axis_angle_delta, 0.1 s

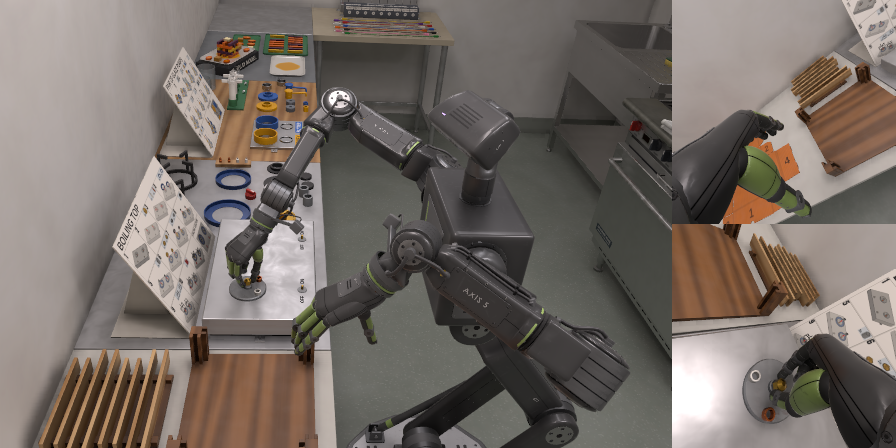R 514 -96 92, 0 0 -100, 78 63 0, 6, tips 15 30 125, 16 60 125, 7 44 74, -10 40 66, -22 40 59. L 333 375 353, 0 0 -100, -100 0 0, 96, tips 15 12 123, 21 -106 124, 4 -106 125, -13 -107 122, -28 -104 102. Base. Camera 410 1112 1060, -7 -83 -55, -100 5 5

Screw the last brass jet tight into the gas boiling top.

right position: 0.0 0.0 -0.1; rotation: 0.00 0.05 -1.00 1.0; gripper: 0.4; thumb: 0.0 0.0 -0.1; index: 0.0 -0.5 0.0; middle: 0.0 0.0 0.0; ring: 0.0 0.0 0.0; little: 0.0 0.0 0.0
left position: 0.0 0.0 0.0; rotation: 0.75 -0.63 -0.17 0.1
base: 0.0 0.0 0.0
